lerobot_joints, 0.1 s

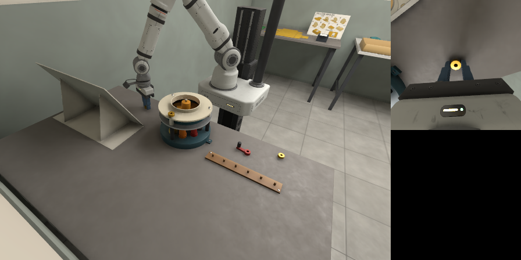R joints 35 35 121 0 25 -20, 423 -258 17, -1 0 -100, -26 -97 0, 26. Torso joints 485. Base. Camera 993 458 578, -64 -44 -63, -59 80 5
{"j1.pos": 35.4, "j2.pos": 34.9, "j3.pos": 120.7, "j4.pos": -0.4, "j5.pos": 24.9, "j6.pos": -20.2, "grip.pos": 23, "t1.pos": 484.8, "forward.pos": 0.0, "left.pos": 0.0, "turn_left.pos": 0.0}

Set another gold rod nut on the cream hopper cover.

{"j1.pos": 35.4, "j2.pos": 33.3, "j3.pos": 120.9, "j4.pos": -0.4, "j5.pos": 26.2, "j6.pos": -20.2, "grip.pos": 0, "t1.pos": 484.8, "forward.pos": 0.0, "left.pos": 0.0, "turn_left.pos": 0.0}
